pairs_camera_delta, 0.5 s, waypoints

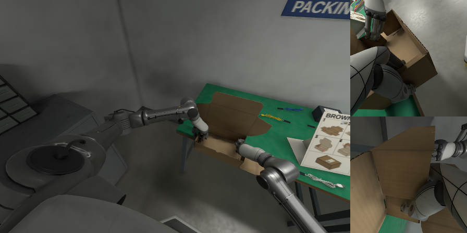R 375 163 712, 30 -16 94, -92 -29 25, 0, tips 17 40 134, 25 54 136, 6 53 135, -11 52 132. L 136 132 774, -9 67 74, -88 -41 26, 4, tips 18 -46 132, 26 -67 137, 6 -66 136, -12 -65 129. Base. Head 27 45. Camera 1471, 0 -71 -70

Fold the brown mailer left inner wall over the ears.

R: position x=-1 y=+2 z=+2 rotation rx=-0.4 ry=-0.4 rz=+0.1 thumb thumb_x=-2 thumb_y=+34 thumb_z=-16 index index_x=-7 index_y=-25 index_z=-13 middle middle_x=+0 middle_y=-4 middle_z=-2 ring ring_x=-1 ring_y=-3 ring_z=-1 | L: position x=+3 y=+7 z=+5 rotation rx=+1.0 ry=-1.3 rz=+0.8 grip=-4 thumb thumb_x=+5 thumb_y=-25 thumb_z=-12 index index_x=-2 index_y=+10 index_z=-3 middle middle_x=+0 middle_y=+10 middle_z=-4 ring ring_x=+0 ring_y=+10 ring_z=-4 | base forward=+0 left=+0 turn_left=+0.0
